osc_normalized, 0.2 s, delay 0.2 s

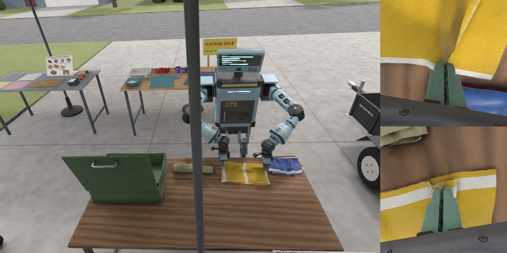R 433 -131 46, -1 0 -100, -100 8 1, 2. L 475 166 45, -1 2 -100, -99 11 1, 2. Base. Camera 1723 -274 1265, -83 -6 -56, -4 100 -5

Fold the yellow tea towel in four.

[0.025, -0.005, 0.038, 0.010, 0.154, 0.000, 1.00, 0.019, 0.002, 0.053, 0.008, 0.148, 0.007, 1.00, 0.000, 0.000, 0.000]
